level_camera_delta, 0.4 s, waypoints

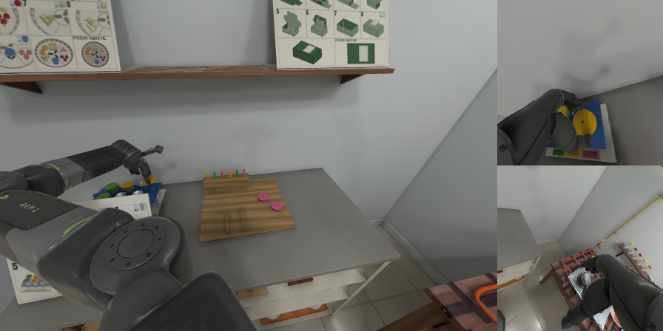R 428 74 -39, 0 100 0, 77 0 64, 96, tips 15 -12 123, 21 106 124, 4 106 125, -13 107 122, -28 104 102. L -457 486 580, 0 100 1, 53 0 -85, 48, tips 15 -15 125, 24 -78 125, 6 -78 125, -10 -43 56, -22 -42 51. Base. Head 50 35. Camera 662, 0 58 81, 100 0 0

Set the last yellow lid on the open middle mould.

R500500500500500500500 L370514465499454500485t501488499i499507500m500506499r500500500l500500500 B500500500
